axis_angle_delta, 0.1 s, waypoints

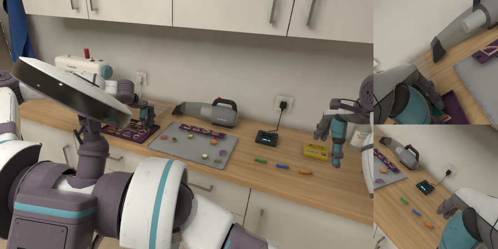R 384 -633 234, 0 0 -100, 100 0 0, 119, tips 21 -14 152, 30 130 154, 6 130 155. L 764 61 33, 4 -3 -100, -97 23 -5, 12, tips 21 -40 153, 35 -71 155, 9 -73 154. Base. Camera -274 -297 623, 87 13 -48, 16 -99 3

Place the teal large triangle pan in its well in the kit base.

right position: 0.0 0.0 0.0
left position: 0.0 0.0 -0.2; rotation: -0.03 0.55 -0.84 0.5; gripper: 1.4; thumb: 0.0 0.1 0.0; index: 0.0 -0.1 0.0; middle: 0.0 -0.1 0.0
base: 0.0 0.0 0.0
